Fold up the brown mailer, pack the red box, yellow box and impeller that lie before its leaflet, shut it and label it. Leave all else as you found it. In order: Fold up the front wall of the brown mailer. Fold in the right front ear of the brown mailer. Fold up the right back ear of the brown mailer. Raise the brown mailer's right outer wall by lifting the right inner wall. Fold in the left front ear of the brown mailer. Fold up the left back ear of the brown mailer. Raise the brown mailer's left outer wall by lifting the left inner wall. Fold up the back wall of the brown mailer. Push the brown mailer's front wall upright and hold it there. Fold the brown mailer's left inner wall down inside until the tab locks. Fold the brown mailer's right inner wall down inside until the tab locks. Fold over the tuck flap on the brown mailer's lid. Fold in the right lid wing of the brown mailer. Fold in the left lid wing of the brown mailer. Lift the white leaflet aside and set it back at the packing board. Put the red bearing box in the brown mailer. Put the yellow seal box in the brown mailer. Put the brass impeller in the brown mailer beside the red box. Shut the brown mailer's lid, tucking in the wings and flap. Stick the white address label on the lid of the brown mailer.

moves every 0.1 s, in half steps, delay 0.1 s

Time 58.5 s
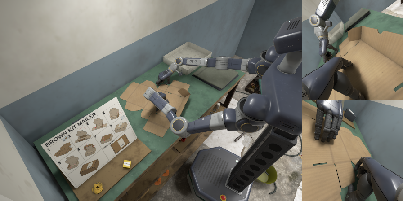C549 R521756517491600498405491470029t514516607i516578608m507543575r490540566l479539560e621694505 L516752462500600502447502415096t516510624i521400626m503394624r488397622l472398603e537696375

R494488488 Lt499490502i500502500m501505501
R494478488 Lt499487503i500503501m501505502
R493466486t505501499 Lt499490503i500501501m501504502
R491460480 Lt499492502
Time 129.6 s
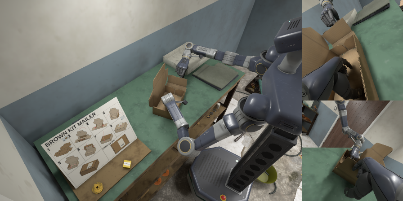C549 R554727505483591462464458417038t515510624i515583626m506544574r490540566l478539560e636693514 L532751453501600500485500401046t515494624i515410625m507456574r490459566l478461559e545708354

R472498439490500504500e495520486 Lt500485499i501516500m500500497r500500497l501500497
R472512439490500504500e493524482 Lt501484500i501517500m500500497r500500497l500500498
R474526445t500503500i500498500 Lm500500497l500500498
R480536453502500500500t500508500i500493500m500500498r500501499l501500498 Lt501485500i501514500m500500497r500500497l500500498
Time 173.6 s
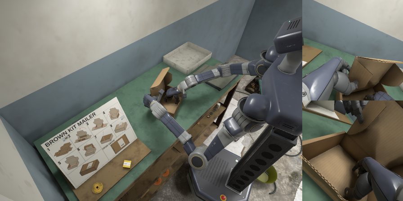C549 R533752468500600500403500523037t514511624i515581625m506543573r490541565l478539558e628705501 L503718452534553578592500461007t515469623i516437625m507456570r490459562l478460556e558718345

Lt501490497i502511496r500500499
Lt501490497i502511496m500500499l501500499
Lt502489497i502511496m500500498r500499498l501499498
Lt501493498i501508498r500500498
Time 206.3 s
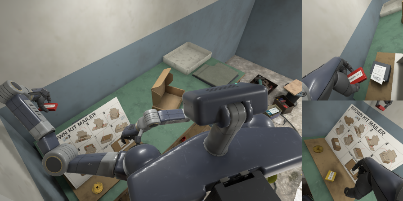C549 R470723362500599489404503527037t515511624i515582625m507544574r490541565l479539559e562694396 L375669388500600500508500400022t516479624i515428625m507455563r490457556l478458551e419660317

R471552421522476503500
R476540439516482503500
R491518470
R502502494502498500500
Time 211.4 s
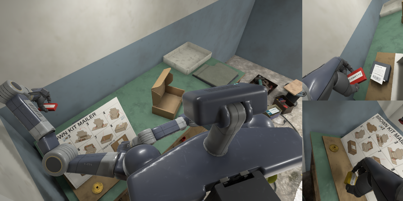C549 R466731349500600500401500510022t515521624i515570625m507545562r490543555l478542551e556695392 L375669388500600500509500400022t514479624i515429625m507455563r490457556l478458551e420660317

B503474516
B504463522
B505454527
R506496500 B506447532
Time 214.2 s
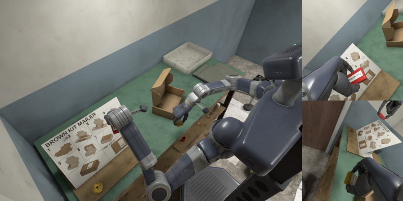C549 R542727410500600500408500461022t515521624i515570625m507545562r490543555l478542551e630696460 L468682370500600500548500412022t516479624i515429625m507455563r490457556l478458551e506687302

R534490597500492500500 L586534557500498498500e507536516
R534490599500492500500 L584534557500498498500e503528522
R534490599500492500500 L586534557500496500500t499489498
R534490597500492500500 L586532557
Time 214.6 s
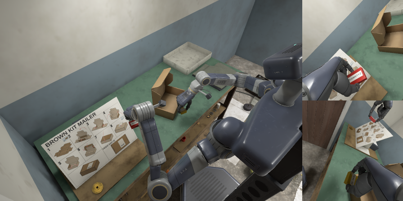C549 R549725432500600500411500455022t515521624i515570625m507545562r490543555l478542551e644695464 L486690382500600500550500414022t516479624i515429625m507455563r490457556l478458551e507693306

R536490597500490498500 L586532557502498498500
R536490597502490498500 L586534557500498498500
R534490597502492500500 L582534561500496500500e490510548
R534490597500492500500 L578534565e486504556
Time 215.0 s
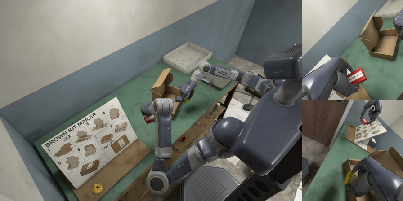C549 R557723453500600500414500449022t515521624i515570625m507545562r490543555l478542551e651694465 L504697395500600500552500415022t514479624i515429625m507455563r490457556l478458551e506698315

R534490597500492500500 L571534571500498500500e485502568
R534490597500492500500 L565534577500496500500e487500578
R534488597502492500500 L561532580e491500584
R533490589502492500500 L561534580500498500500e497500588
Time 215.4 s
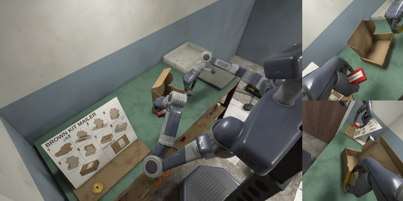C549 R564721475500600500417500444022t515521624i515570625m507545562r490543555l478542551e653689467 L519705412500600500554500416022t514479624i515429625m507455563r490457556l478458551e504698332

R520492555 L561534580500496500500e503500590
R507496516500498500500 L561532580502496500500e511498588
L561532580t502489498e517498587
L559532580502498500500e523498585
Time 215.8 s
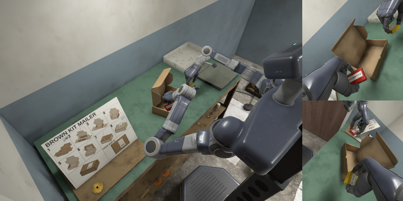C549 R567720483500600500419499442022t515521624i515570625m507545562r490543555l478542551e653687468 L532713430500600500556500417022t514479624i515429625m507455563r490457556l478458551e506697351

L559532580502496500500e529498583
L555530574e533496575
L534520543500498500500
L512506512
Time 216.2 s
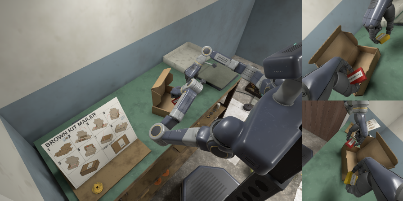C549 R567720483500600500418500442022t515521624i515570625m507545562r490543555l478542551e653687468 L543719446500600500558500418022t515479624i515429625m507455563r490457556l478458551e512697367

hold
hold
hold
hold
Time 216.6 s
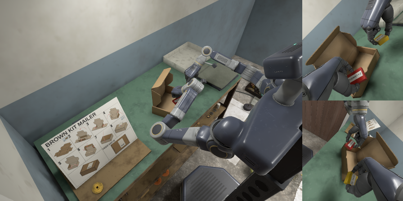C549 R567720482500600500418500442022t515521624i515570625m507545562r490543555l478542551e653687468 L543720445500600500558500419022t515479624i515429625m507455563r490457556l478458551e512697367

R500500498 L498498496
L496498496
hold
hold
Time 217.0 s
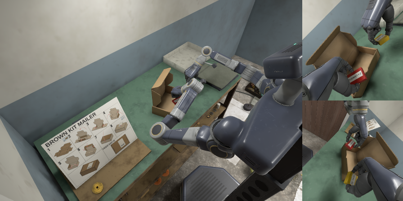C549 R567720482500600500418500442022t515521624i515570625m507545562r490543555l478542551e653687468 L542719445500600500558500418022t515479624i515429625m507455563r490457556l478458551e512697366

hold
R500498498 L469518513
L439540526t499489498
L433552525
L447556520e499514478
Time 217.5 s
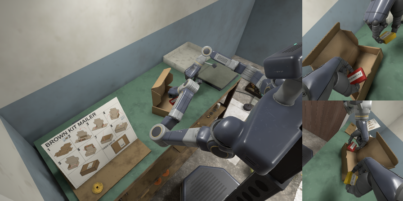C549 R567720482500600500418500442022t515521624i515570625m507545562r490543555l478542551e653687468 L534725449501600499558499419022t515479624i515429625m507455563r490457556l478458551e511699362

L472566511e505520480
L492572502e511528480
L500570498e515530483
L502562498e515524487
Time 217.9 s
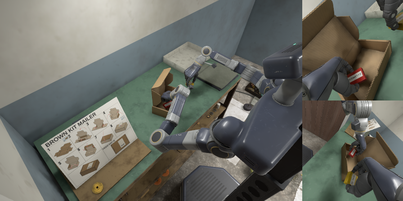C549 R566720482500600500418500442022t515521624i515570625m507545562r490543555l478542551e653687468 L529740451501600500558499418022t514479624i515429625m507455563r490457556l478458551e513704358

L502550498e512518490
L500536496e508514494
L500518496e504508496
L500504498t501492499i501509498
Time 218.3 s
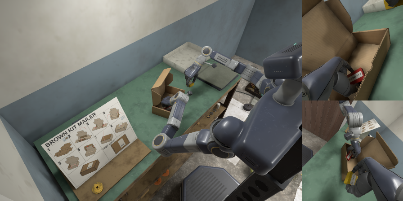C549 R566720482500600500418500442022t515521624i515570625m507545562r490543555l478542551e653687468 L529751451500600500558500418022t514479624i515429625m507455563r490457556l478458551e515708356

Lt500497500i500503500
Lt500501500i500499500
Lt500502500i500497500
Lt500503500i500496500
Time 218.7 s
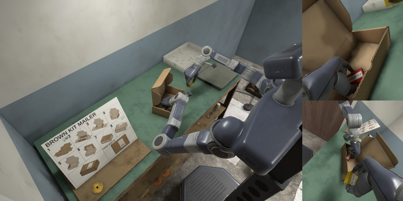C549 R566720482500600500418500442022t515521624i515570625m507545562r490543555l478542551e653687468 L529751451500600500558500418025t514481625i515427626m507455563r490457556l478458551e515708356

Lt500504500i500496500
Lt500505500i500494500m500501505r500502503l500502504
Lt501504500m500502507r500501503l500501503
Lm500501508r500502507l501502506
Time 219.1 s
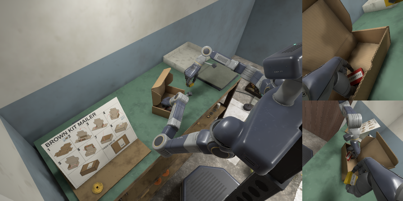C549 R566720482500600500418500442022t515521624i515570625m507545562r490543555l478542551e653687468 L529751451500600500558500419032t514486625i515421625m507456567r490458558l478460553e515708356

Lm500500506r500500504l501500504
Lm500500505r500500504
Lr500500502l500500502
Lr500500502l500500502
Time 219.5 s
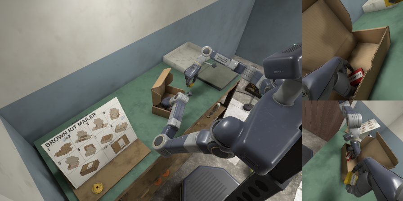C549 R566720482500600500418500442022t515521624i515570625m507545562r490543555l478542551e653687468 L529751451500600500558500419033t515487625i515420625m507457574r490459564l478460558e515708356

hold
Lr500500501
L502494498r500501501l501501501
L502466498
L500436498r500501501
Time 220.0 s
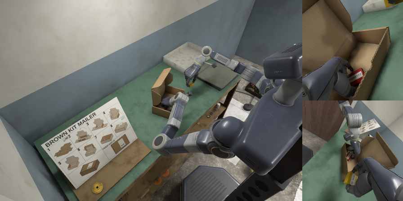C549 R566720482500600500418500442022t515521624i515570625m507545562r490543555l478542551e653687468 L529748451500600500558500419033t515487625i515420625m507457574r490459565l479461560e514707357

L500420498e481468517
L504422496e481464519
L512426492502500502500
R496500496 L527434487
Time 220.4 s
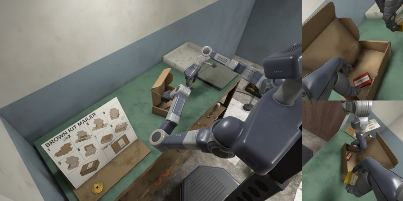C549 R566720482500600500418500442022t515521624i515570625m507545562r490543555l478542551e653687468 L530731451500600501558501419033t515487625i515420625m507457574r490460566l479461560e511700360

R472506487 L545444478504500502500
R445512478 L555452466506500504500
R431516471 L548462452506496504500e500496504
R431516471 L532470437504492504500e494500492
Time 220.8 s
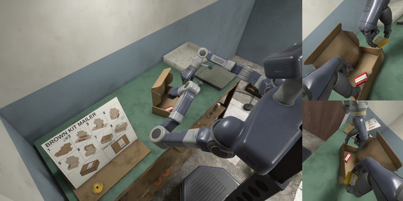C549 R556723479500600499419500442022t515521624i515570625m507545562r490543555l478542551e645687468 L540721444497600505559505419033t515487625i515420625m507457574r490460566l479461560e511699362

R433516473 L511478422504490504500e493508472
R437514476 L499486418502488502500e492514460
R461508483 L496492446
L499498480500496500500
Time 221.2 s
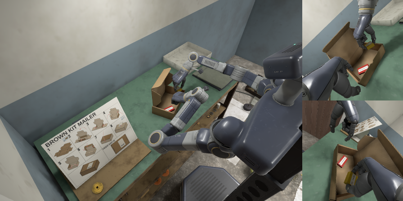C549 R544726474500600500418500442022t515521624i515570625m507545562r490543555l478542551e634686466 L541717430495600507564509424033t515487625i515420625m507457574r490460566l479461560e510701356

hold
L502500500
hold
hold
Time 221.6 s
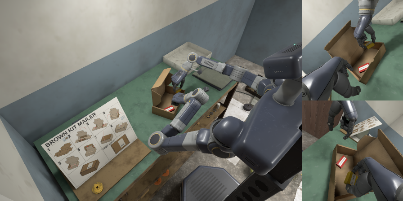C549 R544726475500600500418500442022t515521624i515570625m507545562r490543555l478542551e634686466 L541717429495600507565509424033t515487625i515420625m507457574r490460566l479461560e510701356

hold
hold
R502498498
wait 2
Li500499500
Lt500506501i500492501
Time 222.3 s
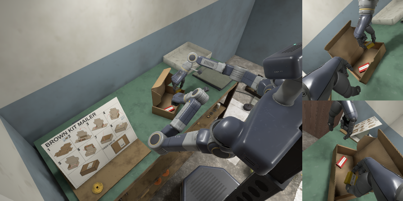C549 R544726474500600500418500442022t515521624i515570625m507545562r490543555l478542551e634686466 L541717429495600507565509424033t515487625i515420625m507457574r490460566l479461560e510701356

Lt500515501i500483501
Lt500522499i500479499
Lt500519497i500483497
hold
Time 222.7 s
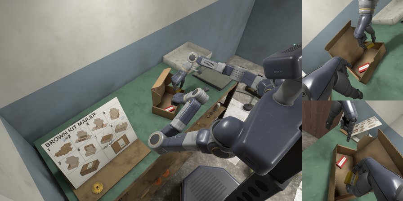C549 R544726474500600500418500442022t515521624i515570625m507545562r490543555l478542551e634686466 L541717429495600507565509424064t515507624i515398625m507457574r490460566l479461560e510701356

hold
hold
hold
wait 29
R496528496 L471502467500490500500t500496501i500501500
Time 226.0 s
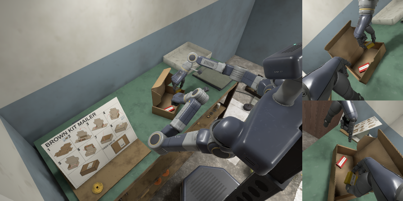C549 R544726474500600500418500442022t515521624i515570625m507545562r490543555l478542551e634686466 L541717429495600507565509424071t515512623i515395624m507457574r490460566l479461560e510701356

R492558494e490518490 L438504436500480502500t500485502i500510502
R494572494e490524488 L425506423502476502500t500483499i500511502
R498568496e492524488 L425506423502474502500t500486495i500515496
R502562498 L427504425502474502500t500489488i500512493
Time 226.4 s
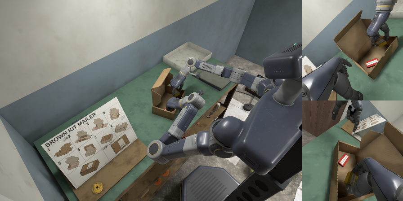C549 R542738474500600500418500442022t515521624i515570625m507545562r490543555l478542551e633691464 L528718417493600507575510435051t515497624i515405626m507457574r490460566l479461560e509705337

R502552500 L429504427500474502500t501489484i500512486e507504410
R502542498 L429506427500476504500t501490488i501511486e513500412
R502532498 L429506427500476504500t501494493i502510490e521502413
R502518500t502512497i501490498 L429506427500474502500i501508495e527506417
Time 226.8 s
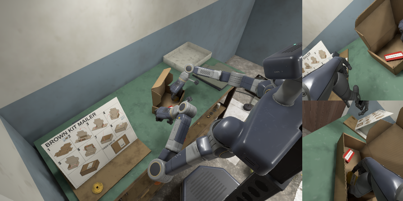C549 R542749474500600500418500442022t515521624i515570625m507545562r490543555l478542551e632695462 L511720401490599506586512450029t516484608i516422610m507457574r490460566l479461560e512706317

Rt501509498i501492499 L427506425500474502500t501495499i501502499e533500423
Rt500503500i500497500 L427506425502474502500t500498499i500501499e537498429
Rt500499500i500501500 L429506427502474500500t500496499i500503499m500500499r500500499l500500499e536498439
Rt500498500i500502500 L429506427500472498500t500501500i500501500m499500500r501500500l500499500e532498451
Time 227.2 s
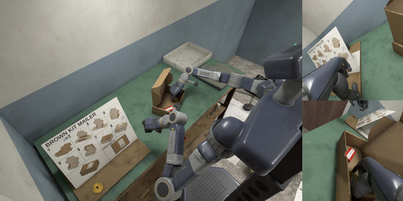C549 R542751474500600500418500442023t515520624i515571626m507545562r490543555l478542551e632695462 L495721385488599505594513468023t516480606i517427607m507457574r490460566l479461560e520706300

R502498500t500497500i500503500 L429504425500470498500t500499500i500503500r500500499l500500499e527498463
Rt500496500i500504500 L431504423500468496500i500500501m500500501r500500501l500500501e521496471
Rt500495500i500507500m500499505r500500503l500499504 L433504423500466494500i500502500l501500500e515494477
R502496498m500499506r500499504l500499503 L431504421500466494500t500499500i500499500l500500501e511492484
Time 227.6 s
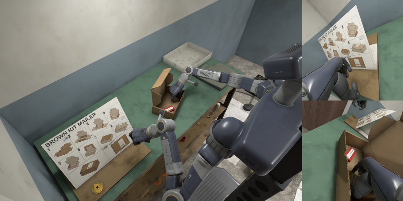C549 R542751474500600500418500442029t515516624i515575626m507545562r490543556l478542551e632695462 L479723368491600503599510491021t516479606i517429608m506457574r490460566l479461559e526706293

R502492498m500500506r500498507l501498506 L431506421500466494500e504492488
R502466498m499500506r500499504l500500503 L431504423498468494500e498490492
R502434500m499500506r500500504l500500503 L431504423498468494500e492488496
R504420500r500500502l500500502 L431506423500468494500e488486498
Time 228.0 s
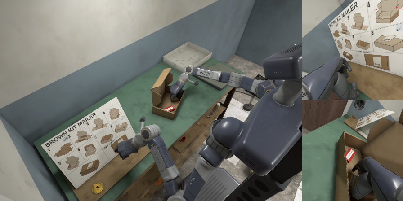C549 R542745474500600500418500442033t515513624i515580626m506544571r490541562l478540556e633692463 L463724351496600500599504516020t516478606i517428607m506457574r490460566l478461560e526704290

R506422498r500500502 L433508425500468494500e486484497
R516426501r500500502 L435512429500472496500e486484499
R530434505r500500502l501500501 L437516432500478498500e488488502
R548446508 L438520436500482500500e490492502
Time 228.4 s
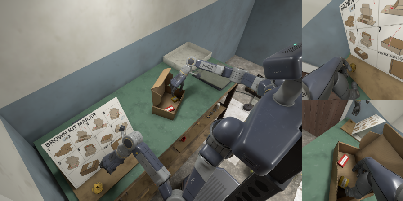C549 R544729474500600500418500442034t514513624i515580625m506544574r490541565l478540558e637687467 L448727335501600501593499537020t516478606i517428607m506457574r490460566l478461560e524701290

R562454508r500499501 L438524438498484502500e488492504
R570456511l500499501 L438526440498486502500e486490505
R564460510 L444524444500488502500e486490507
R540474506 L467514465500492502500
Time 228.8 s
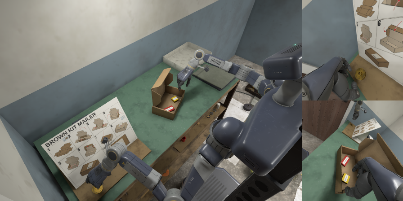C549 R557719476500600500418500442034t514513624i515580625m506544574r490540566l479539559e648686469 L434733322501600500588499548020t516478606i517428607m506457574r490460566l478461560e521698291

L490504488
L500500500
hold
hold
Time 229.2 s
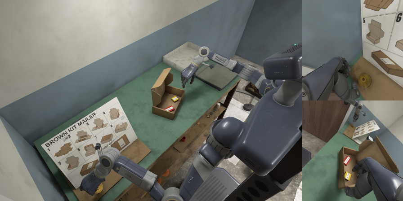C549 R560717476500600500418500442034t514513624i515580625m506544574r490540566l478539560e649685469 L431734318501600500587499550020t516478606i517428607m506457574r490460566l478461560e520698291

hold
R504500500 L506496500
R506500502 L506496502
hold
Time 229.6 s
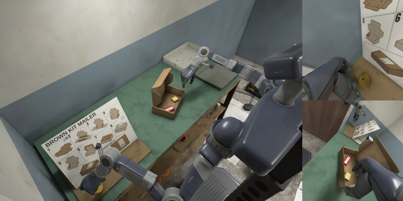C549 R560717477500600500418500442034t514513624i515580626m506544574r490540566l478539560e649685469 L431734319500600500587500550020t516478606i517428607m506457574r490460566l478461560e521698291

L504498502
hold
hold
L500530504
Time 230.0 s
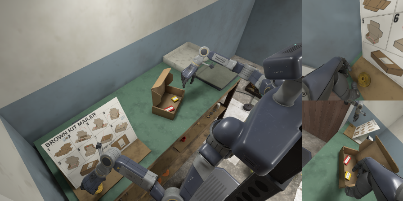C549 R560717477500600500418500442034t514513624i515580626m506544574r490540566l478539560e649685469 L431734319500600500587500550020t516478606i517428607m506457574r490460566l478461560e521698291

L496562508
L494568508
L496558504e504514512
L500548502e504510508
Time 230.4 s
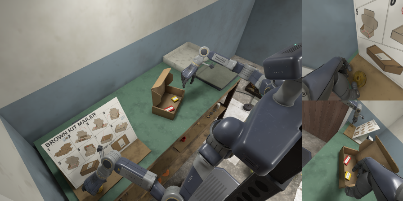C549 R560717477500600500418500442034t514513624i515580625m506544574r490540566l478539560e649685469 L430746320501600500587499550020t516478606i517428607m506457574r490460566l478461560e522703294

L504536500
L504518500
L504506500
hold
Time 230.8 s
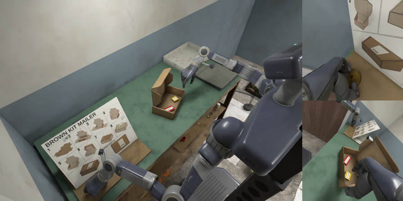C549 R561717477500600500418500442034t514513624i515580626m506544574r490540566l478539560e649685469 L430752320500600500587500550020t516478606i517429607m506457574r490460566l478461560e522704295

hold
L502498500i500500502
L502492500t501496501i500503502
Li500504501
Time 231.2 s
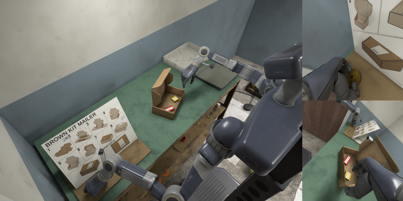C549 R560717477500600500418500442034t514513624i515580625m506544574r490540566l478539560e649685469 L430752321500600500587500550019t516477606i517429608m506457574r490460566l478461560e522704295

Lt501496500i501505500
L504496498i501506500
Lt500498500i501505500
Lt500498500i500505500
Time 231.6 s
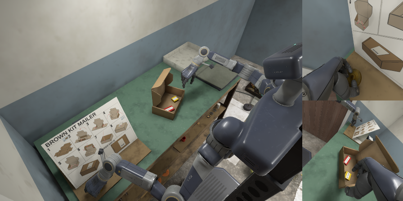C549 R560717477500600500418500442034t514513624i515580625m506544574r490540566l478539560e649685469 L430751321500600500587500550012t517473606i518436608m506457574r490460566l478461560e522704295

Lt500497500i500505500
Lt500497500i500505500
Lt500497500i500500499
Lt500499499i500503498
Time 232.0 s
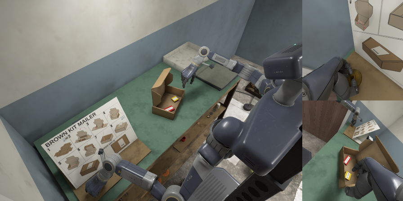C549 R560717477500600500418500442034t514513624i515580626m506544574r490540566l478539560e649685469 L430751321500600500587500550008t517471607i518439609m506457574r490460566l478461560e522704295

Lt501493497i502508496m500500497r500500497l501500498
Lt501489494i502513494l501500497
Lt502486493i503514493m500500497r500500497
Lt502487493i503513493m500500497r500500497l501500497
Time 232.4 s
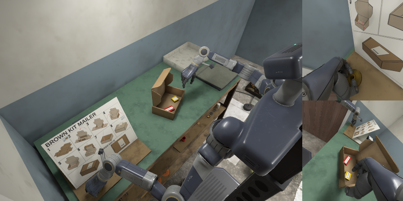C549 R560717477500600500418500442034t514513624i515580626m506544574r490540566l478539560e649685469 L430751321500600500587500550007t517470607i518439608m507457572r490460564l479461558e522704295

Lt501492496i502510496m500500497r500500497
Lt500493496i499508496m500500497r500500497l501500498
Lt501494496m500500497r500500497l500500498
R504496502500502500500 L502496500t502491495i501510495m500500497l500500498
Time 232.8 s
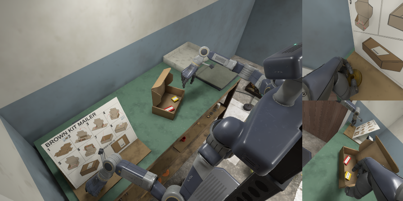C549 R560717477500600500418500442034t514513624i515580625m506544574r490540566l478539560e649685469 L430751321500600500587500550007t517470607i518439608m507456568r490460560l479461555e522704295

R509478520500514500500 L502480498t502490494i502511494m500500497r500499497l500500498
R516458543500528500500 L502460500t500494496i501508497m500500497l500499498
R520450551500534500500 L508440502
R518450551500534500500 L516428507t500493496i501509496m500499498r499499499l500499499e491476486
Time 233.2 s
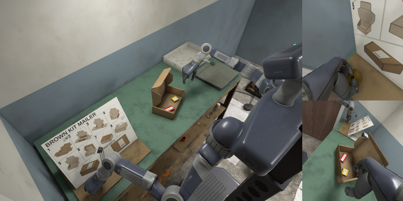C549 R563710484500600500410500457034t514513624i515580626m506544574r490540566l478539560e652682470 L430744321500600500587500550007t518470607i518439609m507456564r491459558l479460552e522702294

R512452546500534500500 L524424513500502500500t500492495i502510494r499499499l500499499e491476486
R506454544502534500500 L533430523500506500500t501490494i503512493m500499499e494482488
R497456538502534500500 L550448542500512500500t501489494i503513493r500499499l500499499e504496490
R491460534500534500500 L568464559500516500500t501487493i503514492r500498499e512508494
